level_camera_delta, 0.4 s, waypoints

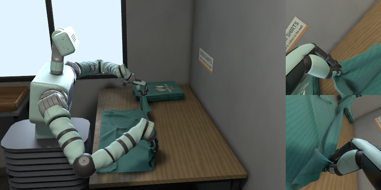R 51 773 1195, 25 97 3, 15 -7 99, 0, tips 12 29 105, 18 41 105, 2 40 106. L 5 685 1651, 21 98 2, -97 21 -9, 0, tips 11 -32 105, 18 -41 105, 3 -40 106. Base. Camera 856, 0 38 92, 100 0 0

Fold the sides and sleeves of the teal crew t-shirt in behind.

R500501500500500500501t503524490i498485493m503492496 L500501500500500500501t507461475i496525484m502515490 B500500500
